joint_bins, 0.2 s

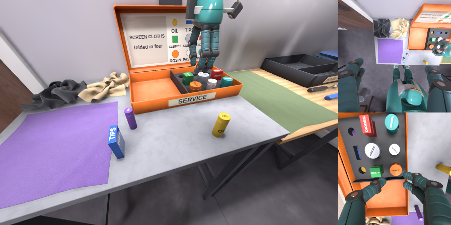R joints 98 57 -94 94 -80 72 55, 493 -188 113, 1 0 -100, -100 1 -1, 35, tips 0 -27 146, 12 26 147, -12 25 146. L joints 125 49 -75 61 -66 115 -44, 483 148 470, 0 0 -100, 0 -100 0, 126, tips 0 75 145, 12 -74 147, -12 -74 147. Torso joints 485. Base. Head -15 42. Camera 189 -22 228, 72 -19 -67, -26 -97 0

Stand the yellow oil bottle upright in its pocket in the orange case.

130 141 127 163 122 125 152 71 128 128 128 128 128 128 128 128 128 128 128 128 129 128 128 129 255 128 128 128 128 128 128 128 128 128 128 128 128 128 128 128
